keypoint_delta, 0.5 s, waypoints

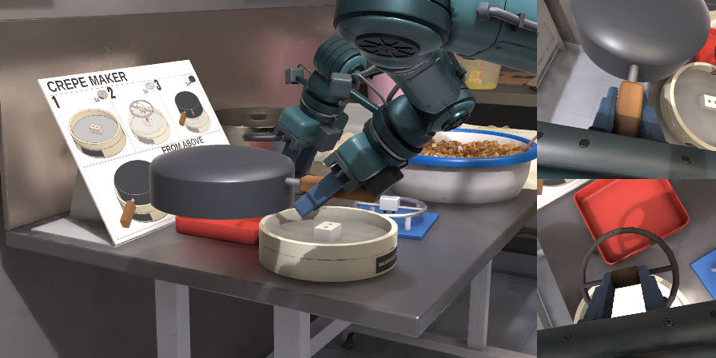R 33 290 1243, -34 88 32, 70 0 72, 31. L 52 258 952, -66 67 35, 47 0 88, 24. Base. Camera 1171, 0 23 97, 100 0 0

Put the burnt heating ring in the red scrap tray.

R428516573538499544501499492 L501500499487497481509497523 B500500500
